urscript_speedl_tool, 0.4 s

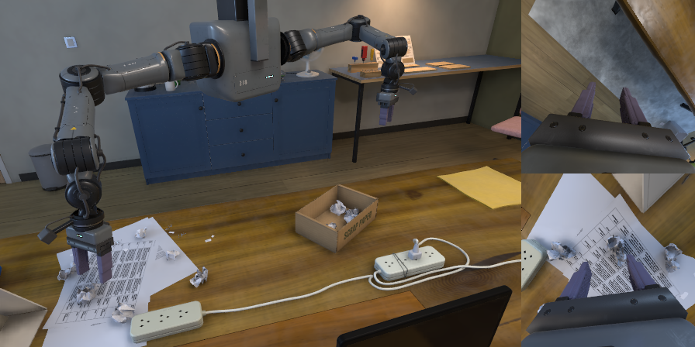R -424 549 594, -8 98 -18, -92 0 39, 65. L 506 446 1327, 0 100 0, -65 0 -76, 45. Base. Camera 624, -2 45 89, 100 4 0

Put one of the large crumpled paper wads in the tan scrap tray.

speedl(in_tool([0.049, 0.045, 0.021, -0.01, 0.01, 0.11]), a=5) # right
rq_move(80) # right
speedl(in_tool([0.000, 0.000, 0.000, 0.00, 0.00, 0.00]), a=5) # left
rq_move(132) # left
set_base([0.000, 0.000, 0.000])
